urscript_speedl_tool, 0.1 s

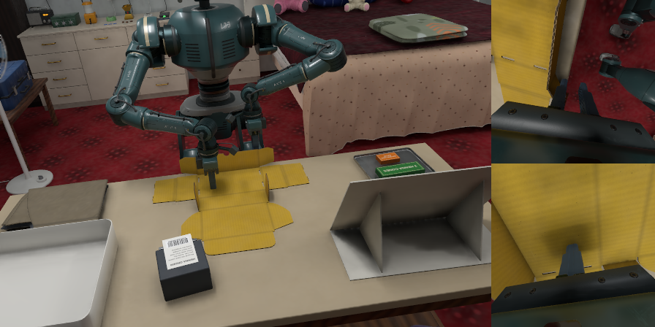R -171 779 1192, -1 100 -1, 15 -1 -99, 0. L -20 740 1359, 2 99 -13, -13 13 98, 23. Base. Camera 1593, -4 51 86, 100 8 0

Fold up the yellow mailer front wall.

speedl(in_tool([0.000, 0.000, 0.000, 0.00, 0.00, 0.00]), a=5) # right
rq_move(255) # right
speedl(in_tool([-0.186, 0.012, 0.022, -0.42, 0.01, 0.00]), a=5) # left
rq_move(120) # left
set_base([0.000, 0.000, 0.00])
